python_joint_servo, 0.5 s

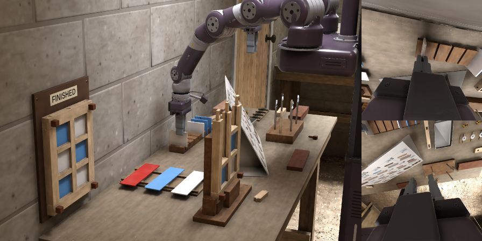R joints 17 18 11 132 0 19 -16, 328 -269 371, 0 0 -100, -1 -100 0, 34. L joints -23 92 6 46 0 36 22, 523 -3 81, 0 0 -100, -1 -100 0, 4. Torso joints 943. Base. Camera -234 1910 710, 35 -89 -27, -93 -37 1
right.servo_j([0.288, 0.314, 0.192, 2.301, -0.001, 0.338, -0.282])
right.gripper.move(0.034)
left.servo_j([-0.393, 1.607, 0.101, 0.807, -0.003, 0.623, 0.382])
left.gripper.move(0.004)
torso.move(0.943)
base.move(0.000, 0.000, 0.000)

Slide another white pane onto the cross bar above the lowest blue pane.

right.servo_j([0.287, 0.313, 0.192, 2.303, -0.002, 0.337, -0.281])
left.servo_j([-0.320, 1.137, 0.275, 1.258, 0.010, 0.475, 0.368])
left.gripper.move(0.000)
